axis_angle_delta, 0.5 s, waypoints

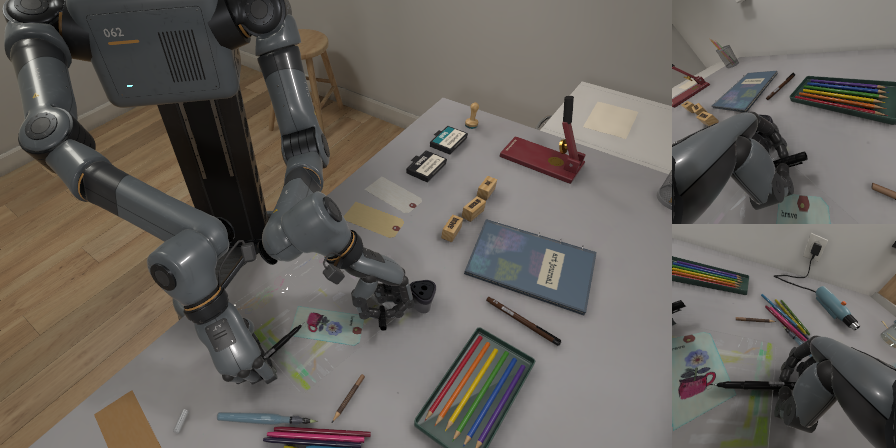R 677 175 7, -18 22 -96, 96 27 -12, 0, tips 17 35 107, 25 55 108, 6 44 68, -13 40 60. L 623 381 17, 31 -3 -95, 16 -98 9, 0, tips 16 -34 107, 25 -54 107, 6 -44 68, -13 -40 59. Camera 1053 288 696, -70 4 -72, 10 99 -5

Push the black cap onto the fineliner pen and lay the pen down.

right position: 0.0 0.1 3.4; rotation: 0.09 -0.63 -0.77 0.4; thumb: 0.2 0.3 -0.2; index: 0.0 -0.4 -0.2; middle: 0.0 0.1 -0.5; ring: 0.0 0.1 -0.4
left position: -0.1 -0.2 4.2; rotation: -0.32 0.28 -0.91 10.2; thumb: 0.2 -0.5 -0.2; index: 0.0 0.2 -0.1; middle: 0.0 -0.1 -0.4; ring: 0.0 -0.1 -0.3
